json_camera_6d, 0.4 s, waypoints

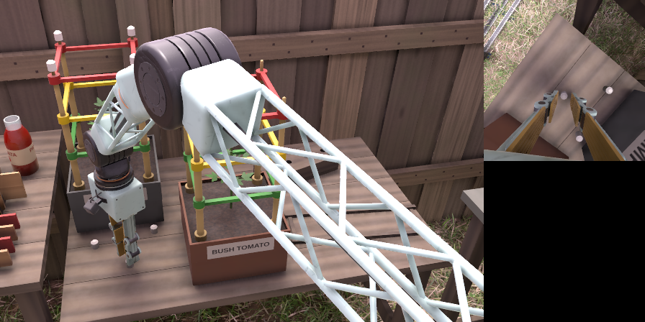R -300 237 1288, -1 81 58, -68 -43 59, 34. Base. Camera 1000, 1 -81 -58
{"arm": {"position": [-0.300, 0.237, 1.288], "rotation": [-0.733, 0.391, -0.557, -0.680, -0.433, 0.591], "gripper": 0.034}, "base": [0.000, 0.000, 0.000]}

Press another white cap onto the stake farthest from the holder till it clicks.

{"arm": {"position": [-0.299, 0.259, 1.303], "rotation": [-0.733, 0.385, -0.561, -0.680, -0.436, 0.589], "gripper": 0.035}, "base": [0.000, 0.000, 0.000]}
